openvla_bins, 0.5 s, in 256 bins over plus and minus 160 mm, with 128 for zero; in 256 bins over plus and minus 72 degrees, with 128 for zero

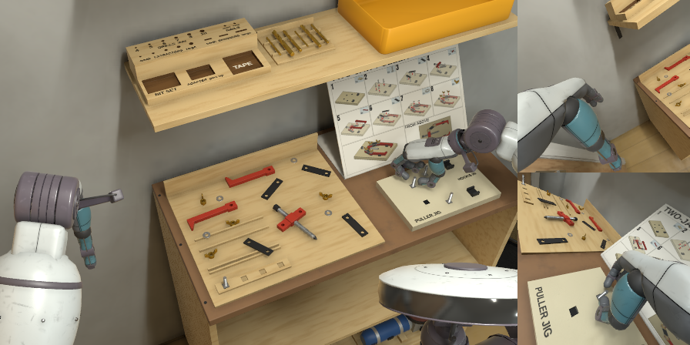R 417 21 1577, -5 67 74, -89 -37 27, 10, tips 24 37 134, 26 80 135, 9 54 92. L -340 114 1119, 2 69 72, 40 65 -64, 119, tips 22 14 152, 30 -130 154, 6 -130 154. Base. Camera 1195, -2 -69 -72

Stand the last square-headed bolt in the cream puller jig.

127 108 107 128 128 128 21 128 128 128 128 128 128 128 128 128 128 128 128 128 128 128 255 128 128 128 128 128 128 128 128 128 128 128 128
